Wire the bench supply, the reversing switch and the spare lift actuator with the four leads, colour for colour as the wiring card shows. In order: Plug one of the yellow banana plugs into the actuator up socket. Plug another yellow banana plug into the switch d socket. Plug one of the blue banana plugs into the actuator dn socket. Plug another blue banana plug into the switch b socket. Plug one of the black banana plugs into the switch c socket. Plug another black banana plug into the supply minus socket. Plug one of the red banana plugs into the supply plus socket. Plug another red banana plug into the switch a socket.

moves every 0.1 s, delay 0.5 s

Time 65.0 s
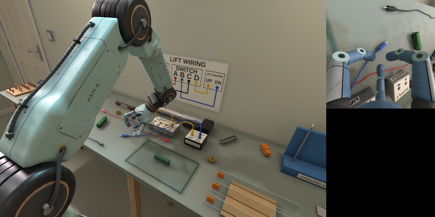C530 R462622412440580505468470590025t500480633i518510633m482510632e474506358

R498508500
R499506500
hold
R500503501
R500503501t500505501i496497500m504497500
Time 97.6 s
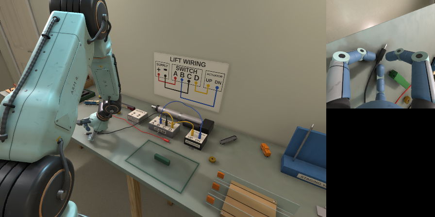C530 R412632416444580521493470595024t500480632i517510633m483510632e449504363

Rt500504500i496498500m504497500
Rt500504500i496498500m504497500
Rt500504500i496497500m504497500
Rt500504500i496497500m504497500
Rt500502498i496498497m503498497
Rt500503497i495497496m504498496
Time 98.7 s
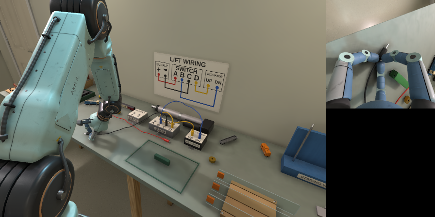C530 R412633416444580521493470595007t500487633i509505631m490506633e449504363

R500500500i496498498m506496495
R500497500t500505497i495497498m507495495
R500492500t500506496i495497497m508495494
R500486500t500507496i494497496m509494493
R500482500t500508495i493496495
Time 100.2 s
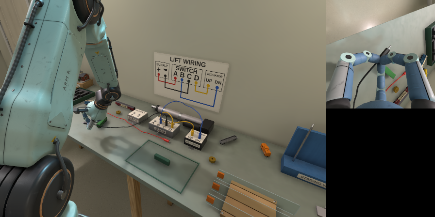C530 R412617416444580521493470595001t500490633i505503630m492506633e448495353

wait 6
R505489503500499496500
R511478506499497491500
R516474509499495485500
R519475512498494480500
R522479514498493477500t500511492i489494491m514491488
R524482516498492474500t500512491i487493490m516490486
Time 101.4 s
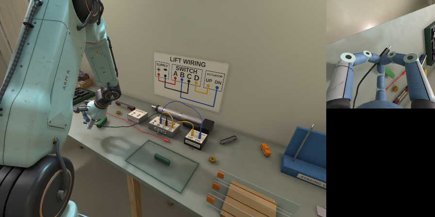C530 R412617416444580521493470595001t500490633i505503630m492506633e449495353

R527485517498492471500t500513490i486492488m517489484
R530488518498491469500
R533492520498490466500t500514490
R536497522498489463500
R538502523498489461500
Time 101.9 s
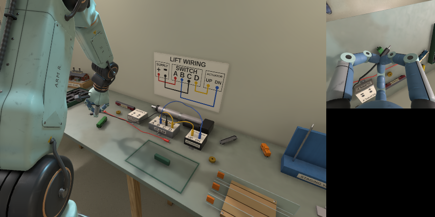C530 R423604423472595515473477593001t500490633i504503630m492506633e445489346

R540507523498489461500
R544515523498489464500
R545523522499491468500
R536526515499495480500
R526524509
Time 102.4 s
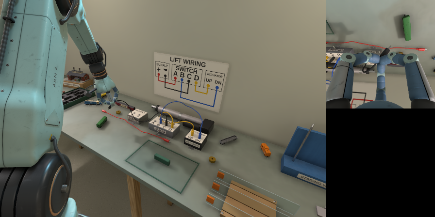C530 R442599434529595515449502586000t500491633i504503630m492506633e437494354

R514515503500499498500
Rt500512491i487492490m516489486
R500501499t500510493i490494492m513491489
hold
hold
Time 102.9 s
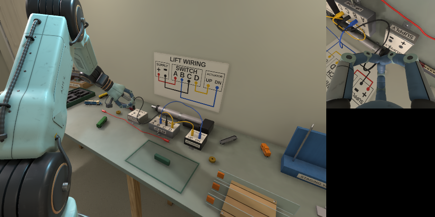C530 R464608446569569521446530579000t500491633i504503630m492506633e435509368

hold
R500502500
R500504501500500501500
R500505502
R501505502500500501500
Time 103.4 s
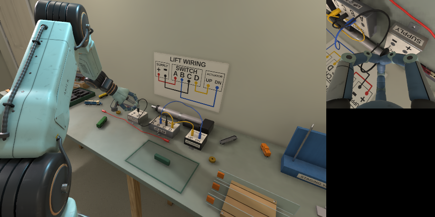C530 R466610446570568522446531578000t500491633i504503631m492506633e435510368

R501504502
R502503502
R502503503
R502503502
R502503502
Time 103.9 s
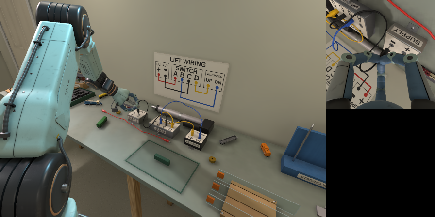C530 R466612447569569522445530578000t500491633i504503631m492506633e435511369

hold
R500501501
R500502500
R500502499
R500502499t500511491i488493490m515490487
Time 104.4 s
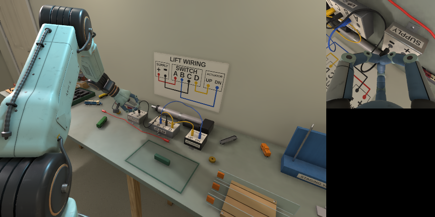C530 R467614448569569522445530578000t500491633i504503631m492506633e436512370

Rt500513490i487492488m516489485
Rt500514489i485491487m518488483
hold
hold
hold
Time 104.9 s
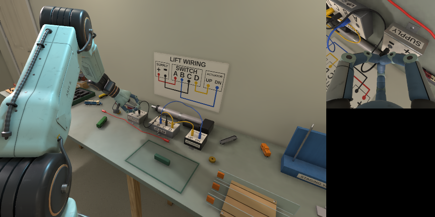C530 R467615448569569522445530578000t500491633i504503631m492506633e436513370

R500503500
R500505500
R500507500499500501500
R500507501
R500507500
R500508500
R500509500
R501510500
R501511500
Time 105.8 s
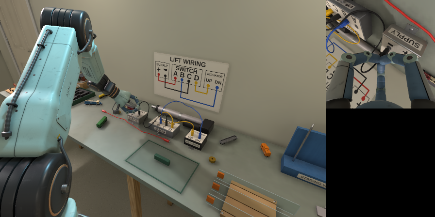C530 R467616448569570521445530578000t500491633i504503631m492506633e436513371

R501511501
R501511500
R501512500
R500501501500500500500
R501500501
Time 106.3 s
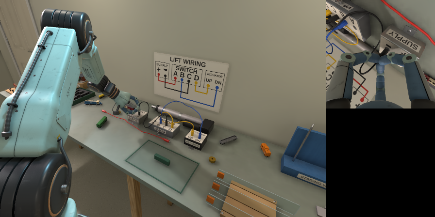C530 R467618448568570521445530578000t500490633i503502630m490505634e436515372

R501501501500500500500
hold
hold
hold
R501501500
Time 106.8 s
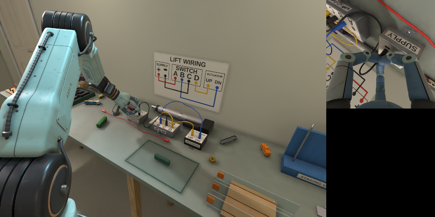C530 R467618448569570521445530578000t500490633i503502630m490505634e435515372

R501500500
R501499500
R501497500i487492488
R501496500t500509492i493495493m513493488
R499495500t500498497i504502499m501499495
R495494499t500490500i513507502m492504499
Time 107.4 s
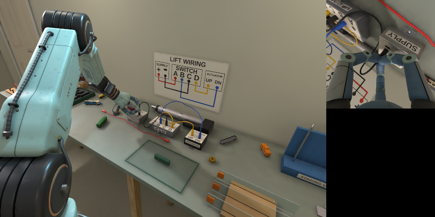C530 R467618448569570521445530578000t500490633i503502630m490505634e435515372

R491492498t500489501i513508503m491505500
R484488495t500492501i510506503
R477484494500501501500m496502501
R472483497499502507500i502501500
R470485501498503516500
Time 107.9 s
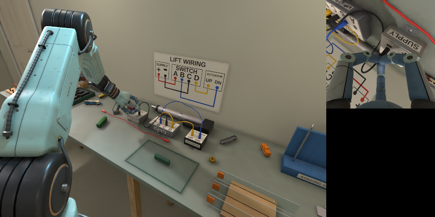C530 R466616448569570521445530578005t500488632i507504630m491505631e435513371

R468488509498505527500
R466491518498506536500
R468496524498507540500
R471501527498507542500
R474507528498507542500
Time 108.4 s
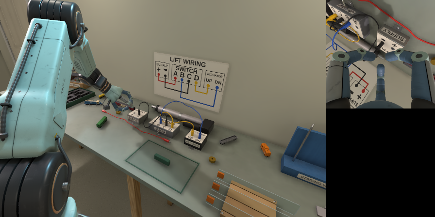C530 R455609446564575519445527579024t500480633i517510633m483510633e432509367

R476511528499507542500
R476518529499507543500
R477524527499507540500
R480528521500505530500
R484527513500504519500
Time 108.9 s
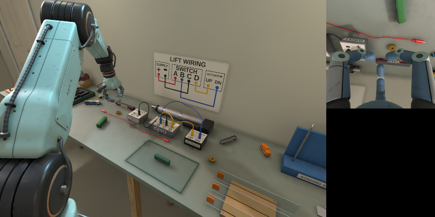C530 R436607455505599509447495585024t500480633i517510633m483510633e439509368

R491517506500502510500
hold
hold
hold
R493507500
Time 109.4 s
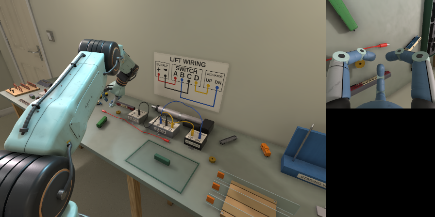C530 R421618467445583507468472591024t500480633i517510633m483510633e450532381

R486513500
R484519500500499500500
R487521500
R492518500
R495513500
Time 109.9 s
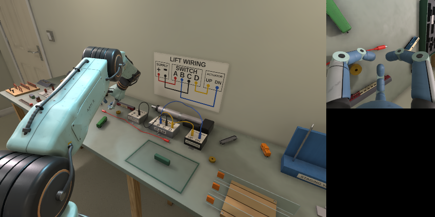C530 R419622468440580507471470591024t500480633i517510633m483510633e450538383

R497509500
R499506500
hold
hold
Rt500506500i496497500m505497500
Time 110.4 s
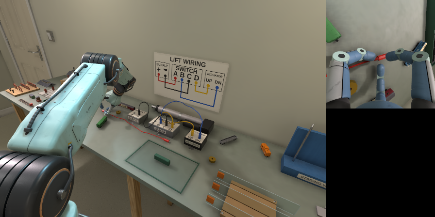C530 R413631468440580507470470591024t500480633i517510633m483510633e447543385

R500502501
Ri495497500
R500502500t500504500i495498500m505497500
Rt500504500i495498500m504497500
R500501500t500504500i495497500m505497500
Rt500504500i495497500m505497500
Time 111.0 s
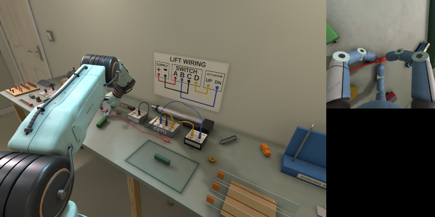C530 R412632468440580507470470591019t500483633i516509633m485509633e447545385

Rt500503498i495497497m505497497
Rt500505497i494496496m507496495
Ri494497496
Rm506495495
Rt500505497i496498498m507495495
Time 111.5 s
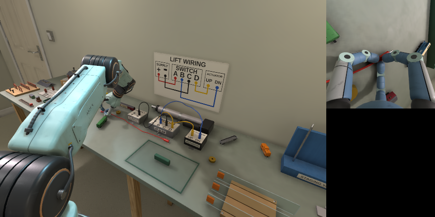C530 R413632468440580507470470591008t500488633i511506634m490506634e447545385

R500501500t500506496i496498498m508494494
Ri495498497m508494493
Rt500507495i494497496m509493492
Rm510493492
R500499500t500508494i493496495m510492491
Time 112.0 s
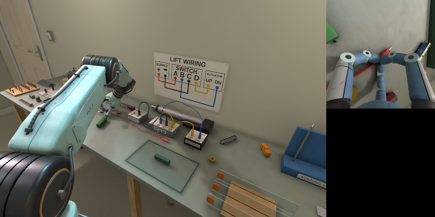C530 R413633468440580507470470591002t500490633i506503630m492506634e447545385

R500495500m511492490
R500489500t500509494i492496494m512492490
R500484500i491495494
R500480500t500510493i491495493m513491488
R500476500i490495493
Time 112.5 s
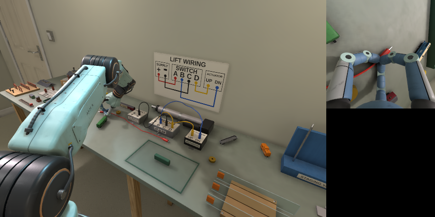C530 R413633468440580507470470591001t500490633i505503630m492506634e447545385

R500475500
R500478500
R499485500
R500493500
hold
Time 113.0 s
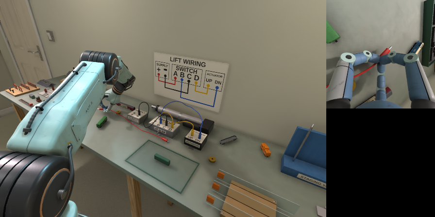C530 R413625468440580507470470591001t500490633i505503630m492506634e447539383

hold
hold
hold
hold
hold
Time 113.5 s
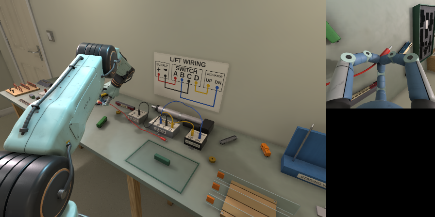C530 R413617468440580507470470591001t500490633i505502630m492506634e447535382

hold
hold
hold
hold
hold
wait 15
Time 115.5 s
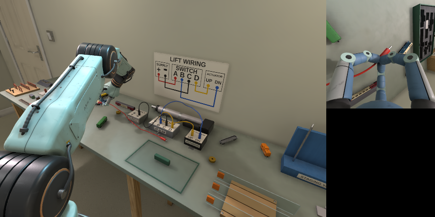C530 R413617468440580507470470591001t500490633i505502630m492506634e447535382

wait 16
R499498499
R498488491500500499500
R497475482500500497500
R495464473499500493500t500511492i489494492m515490487
R493457466498500489500
R492454462497500485500t500512491i488493490m516489485
R492455462497501484500t500514490i486493488m518488483
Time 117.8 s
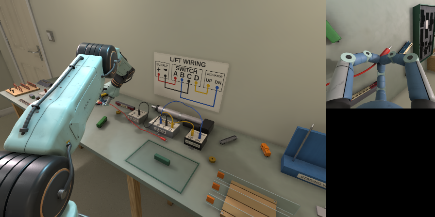C530 R413617467440580507470470591001t500490633i505502630m492506634e447535382

R493456462497501483500t500514489i486492487m518488482
R493455461496500481500
R494456461496500480500t500514489
R495457461496501480500
R497457460496501479500
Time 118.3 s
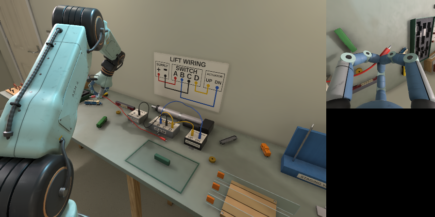C530 R410595451456590506466477591000t500490633i505502630m493506634e442504364

R500458460496501479500
R507460460496501478500
R515467463496501478500
R529489482496501479500
R540512501496502479500
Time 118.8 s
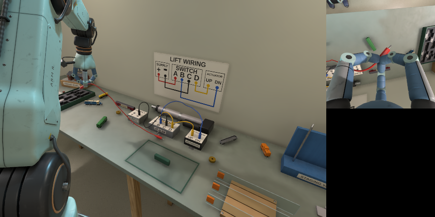C530 R409572429490599503463493593000t500491633i505503630m493506634e436487343

R540530517496502479500
R534538526496501479500
R531541530496501480500
R529542532497501480500
R528543532498501482500
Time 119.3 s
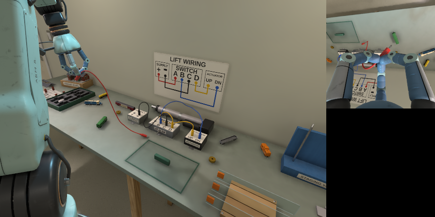C530 R417557413525597500465509593000t500491633i505503630m493506634e434482334

R527544532498500483500
R527544532498500485500
R526544533499500487500
R525544532500500492500
R525544530
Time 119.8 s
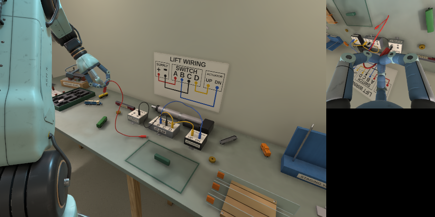C530 R438578428560579493475527593000t500491633i505503630m493506634e427499358

R521537525
R516529518
R508516510
R503506503t500513490i487493489m517488484
Rt500510493i490494493m514490488
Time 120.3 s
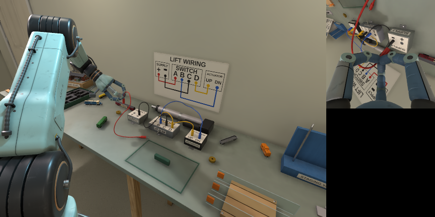C530 R452601445575565490483534593000t500491633i505503630m493506634e426525376

R500500500
Ri490494492
Rt500511492
hold
hold
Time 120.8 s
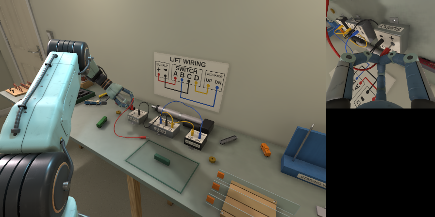C530 R457611452576565491483533593000t500491633i505503630m493506634e427533380

hold
hold
hold
hold
hold
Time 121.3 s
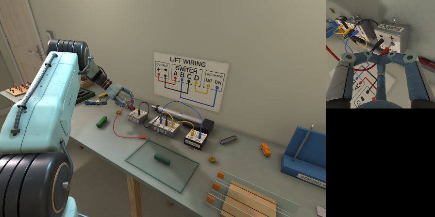C530 R457611452576565491483533593000t500490633i505502631m493506634e427533380

hold
R501501500501500501500
R502503500502500502500
R503504501502500503500
R503504500502500504500
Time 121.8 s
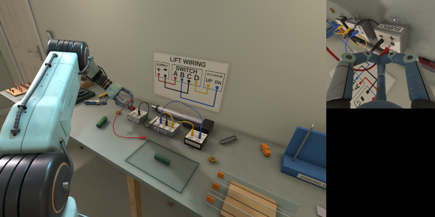C530 R457611452576565491483533593000t500490633i505502631m493506634e427533380

R503503501
R503503501
R503503501
R503503501
R503502501
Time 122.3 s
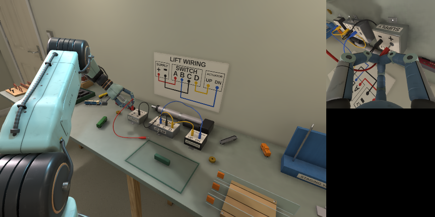C530 R458612452574567492482531593000t500490633i505502631m493506634e428532380

R503502501
R501502501
R499502500
hold
R499502499
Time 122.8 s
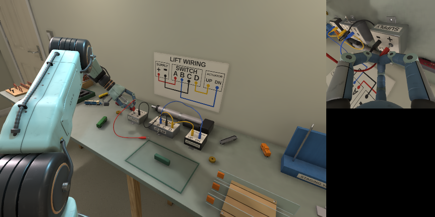C530 R459613453572569493481529594000t500490633i505502631m493506634e429532380

hold
Ri489494491m515490487
Rt500513490i487493489m517489484
Rt500514490i486492488m518488483
Rt500515489i485492487m519488482
